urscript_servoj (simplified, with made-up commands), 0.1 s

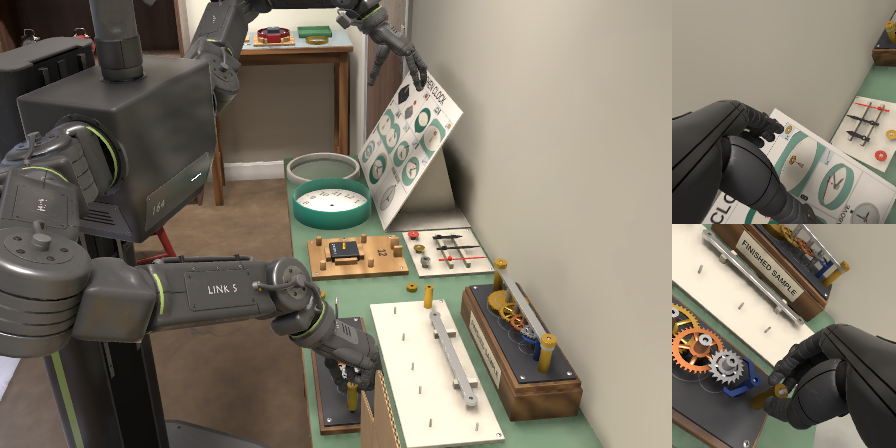R joints 102 58 -124 123 46 -43 62, 476 -174 67, 0 0 -100, 91 42 0, 9, tips 13 28 104, 20 49 105, 5 51 105, -8 34 51, -18 34 46. L joints 46 117 -29 121 105 -61 18, 380 424 313, 0 0 -100, -100 0 0, 81, tips 13 10 103, 18 -89 104, 3 -90 105, -11 -90 102, -24 -88 86. Torso joints 700. Base. Camera 674 -824 694, -28 83 -48, 95 32 0
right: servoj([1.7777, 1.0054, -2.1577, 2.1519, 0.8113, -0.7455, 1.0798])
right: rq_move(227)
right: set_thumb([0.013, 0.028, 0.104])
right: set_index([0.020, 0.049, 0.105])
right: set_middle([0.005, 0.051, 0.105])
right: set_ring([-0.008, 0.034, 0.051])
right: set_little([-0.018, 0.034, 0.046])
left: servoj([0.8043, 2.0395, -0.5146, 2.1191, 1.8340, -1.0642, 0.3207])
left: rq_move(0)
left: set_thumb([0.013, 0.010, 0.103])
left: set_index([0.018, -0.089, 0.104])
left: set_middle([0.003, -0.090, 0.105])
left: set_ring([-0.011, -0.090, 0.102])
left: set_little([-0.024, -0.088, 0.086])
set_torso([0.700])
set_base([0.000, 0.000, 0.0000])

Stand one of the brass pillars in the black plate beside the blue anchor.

right: servoj([1.7571, 1.0020, -2.1566, 2.1428, 0.7881, -0.7386, 1.0902])
right: rq_move(255)
right: set_thumb([0.013, 0.032, 0.103])
right: set_index([0.020, 0.048, 0.104])
right: set_middle([0.005, 0.049, 0.105])
right: set_ring([-0.008, 0.034, 0.052])
right: set_little([-0.017, 0.034, 0.046])
